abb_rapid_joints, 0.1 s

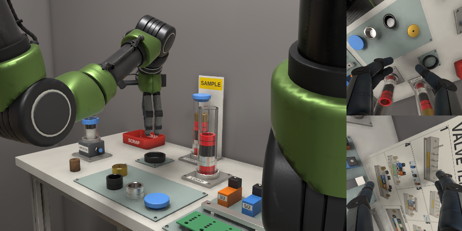R joints -12 12 108 14 -110 26, 618 -92 173, 72 10 -69, 69 -28 67, 126, tips 0 -75 146, 12 74 147, -12 74 147. L joints 3 15 102 -28 -87 -139, 582 302 133, 0 0 -100, 64 77 0, 46, tips 0 32 146, 12 -31 146, -12 -31 147. Torso joints 675. Camera -72 -238 335, 80 57 -20, 58 -81 0
T_ROB_R: MoveAbsJ [-11.5,12.5,108.0,14.1,-110.4,25.8], vmax, fine, tool0;
T_ROB_R: g_MoveTo 126.1;
T_ROB_R: Set_thumb [0.0,-74.9,145.6];
T_ROB_R: Set_index [11.5,73.7,146.7];
T_ROB_R: Set_middle [-11.5,73.7,146.7];
T_ROB_L: MoveAbsJ [3.3,14.5,101.8,-28.0,-86.8,-139.1], vmax, fine, tool0;
T_ROB_L: g_MoveTo 46.1;
T_ROB_L: Set_thumb [0.0,32.1,145.6];
T_ROB_L: Set_index [11.5,-31.0,146.4];
T_ROB_L: Set_middle [-11.5,-31.2,146.5];
Set_torso [674.9];

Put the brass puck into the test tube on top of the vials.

T_ROB_R: Set_index [11.5,73.6,146.8];
T_ROB_R: Set_middle [-11.5,73.6,146.8];
T_ROB_L: MoveAbsJ [9.1,9.0,100.8,-25.7,-78.5,-140.9], vmax, fine, tool0;
T_ROB_L: Set_thumb [0.0,31.5,145.6];
T_ROB_L: Set_index [11.5,-31.2,146.4];
T_ROB_L: Set_middle [-11.5,-30.5,146.5];
